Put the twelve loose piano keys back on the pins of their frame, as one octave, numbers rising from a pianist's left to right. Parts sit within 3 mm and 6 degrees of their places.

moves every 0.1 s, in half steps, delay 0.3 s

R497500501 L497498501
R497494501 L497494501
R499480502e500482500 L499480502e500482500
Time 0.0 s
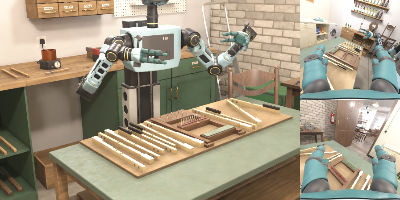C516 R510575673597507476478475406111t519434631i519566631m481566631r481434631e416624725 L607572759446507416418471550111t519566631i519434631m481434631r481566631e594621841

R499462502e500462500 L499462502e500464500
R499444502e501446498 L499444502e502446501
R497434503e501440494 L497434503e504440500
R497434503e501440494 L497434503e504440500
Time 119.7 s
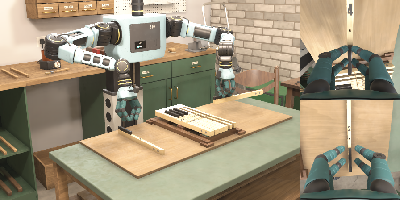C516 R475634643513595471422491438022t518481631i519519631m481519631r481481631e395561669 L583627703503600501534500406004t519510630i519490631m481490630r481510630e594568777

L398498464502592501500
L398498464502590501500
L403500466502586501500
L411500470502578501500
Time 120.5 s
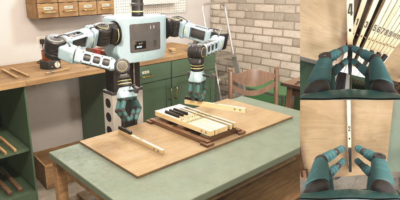C516 R475634643513595471422491438022t518481631i519519631m481519631r481481631e395561669 L549628690504600502436504424004t519510630i519490631m481490631r481510630e583568755

L493512501
hold
L499502502
hold
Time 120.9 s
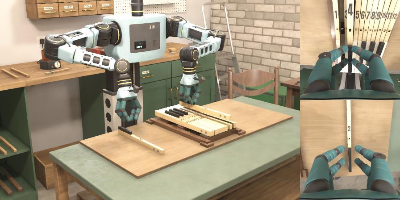C516 R475634643513595471422492438022t518481631i519519631m481519631r481481631e395561669 L543630688504600502423505437004t519510630i519490631m481490631r481510630e581569752

hold
hold
Li500538471m500536474
L501498503500502500500
hold
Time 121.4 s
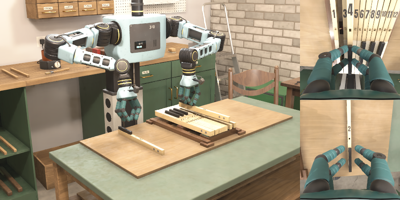C516 R475634643513595471422492438022t518481631i519519631m481519631r481481631e395561669 L543631688504600502423505437004t519510630i519490631m481490630r481510630e581569752

R502498505
L500498504498500499500
hold
hold
hold
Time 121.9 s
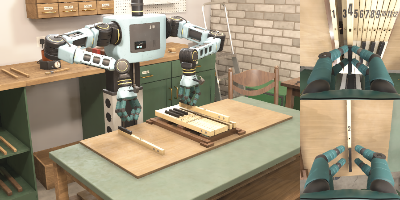C516 R475634643513595471422492438022t518481631i519519631m481519631r481481631e395561669 L543631688504600502422505437004t519510630i519490631m481490630r481510630e581569752

L499500502
L501502503498500499500t500477487
L502504505
R501498503 L501506507496500498500
L499508506495500496500
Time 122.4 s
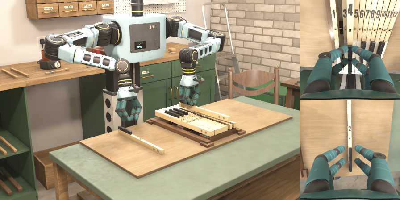C516 R475634643513595471422492438022t518481631i519519631m481519631r481481631e395561669 L543631688504600502422504437004t519510630i519490631m481490630r481510630e581569752

L500510504
L501512503
L501512503
L501512503
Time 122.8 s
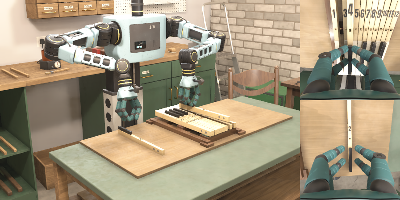C516 R475634643513595471422492438022t518481631i519519631m481519631r481481631e395561669 L543633689506600500422505437004t519510630i519490631m481490630r481510630e581570753

L500512504
L500512504
L500512504
L501512503
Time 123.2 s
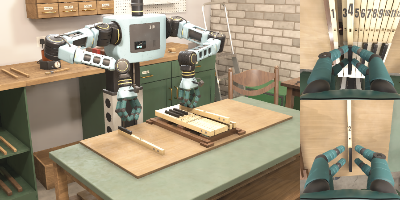C516 R475634643513595471422492438022t518481631i519519631m481519631r481481631e395561669 L543635689506600500422505437004t519510630i519490631m481490630r481510630e581571753

L501512503500500500500
L501510503
L501510503501500503500
L502510501
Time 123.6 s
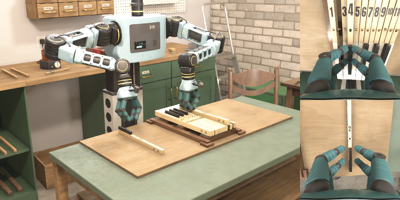C516 R475634643513595471422492438022t518481631i519519631m481519631r481481631e395561669 L543637689506600500422505437004t519510630i519490631m481490630r481510630e581572753

L502510501503500503500
L502508501
hold
L498502504
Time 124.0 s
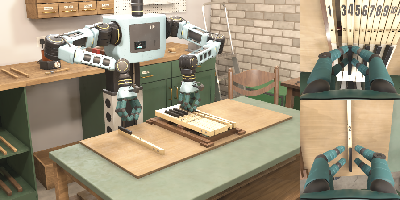C516 R475634643513595471422492438022t518481631i519519631m481519631r481481631e395561669 L543639689505600501422504437004t519510630i519490631m481490630r481510630e580573753

hold
hold
L501500503500500500500
hold
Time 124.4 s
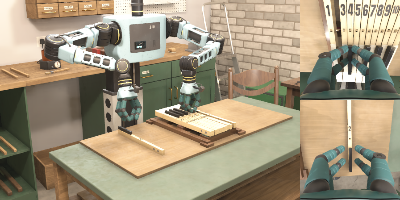C516 R475634643513595471422492438022t518481631i519519631m481519631r481481631e395561669 L543640689504600502422504437004t519510630i519490631m481490630r481510630e580573753

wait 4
L503500503
hold
hold
L503500503
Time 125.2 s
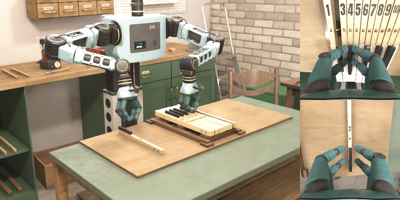C516 R475634643513595471422492438022t518481631i519519631m481519631r481481631e395561669 L543640689504600502422504437004t519510630i519490631m481490630r481510630e580573753

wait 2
R498502504504500502500 Lt500487494i500524487m500522488r500479489
R498506504509500504500 Lt500499499i500502499m500502499r500498499
R494512504520500509500 Lt500502500i500498500m500498500r500502500
R492520503529500513500 L503498503t500502500i500497500m500497500r500502500
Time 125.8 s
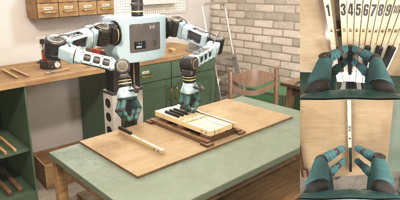C516 R475634643513595471422492438022t518481631i519519631m481519631r481481631e395561669 L543640689504600502422504437004t519510630i519490631m481490630r481510630e580573753

R489528504535500515500e531506479 L501492503
R490536507535500515500 L501482503
R491540505529500513500 L500468504
R493542506520500509500 L498456504
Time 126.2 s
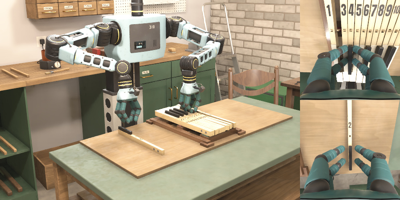C516 R474637643508598483422495438022t518481631i519519631m481519631r481481631e398562667 L543640689504600502422504437009t519513630i519487631m481487631r481513631e580573753

R496538505511500505500 L498452504i500498500
R498532504t500505500i500494500m500496500r500505500 L501456503t500501500m500499500r500501500
R499522502 L501466503
R501514503t500505500i500494500m500496500 L501478503
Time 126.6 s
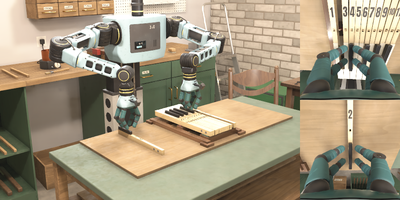C516 R472644644501600499422500437022t518481631i519519631m481519631r481481631e402564664 L543635689504600501422504437010t519513630i519487631m481487631r481513630e581570753

Rt500505500i500494500m500496500r500505500 Lt500501501r500501501
Rt500505500i500494500m500496500r500505500
Rt500505500i500494499m500496500r500505500
Rt500499500i500499499m500496500r500501500 Lm500499500
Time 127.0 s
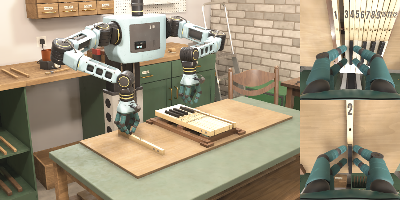C516 R472648644500600500422500437011t518486631i519513631m481516631r481486631e403565664 L543629689504600502422504437013t519514630i519485631m481486631r481514631e582569753

Rt500502499i500496498m500499500r500502499
Rt500512494i500481491m500485493r500516492
Rt500522489i500468481m500472484r500530482 L504498506t500508500i500492500m500492501r500508500
Rt500527484i500460471m500464475r500538473 L510494513498498499500
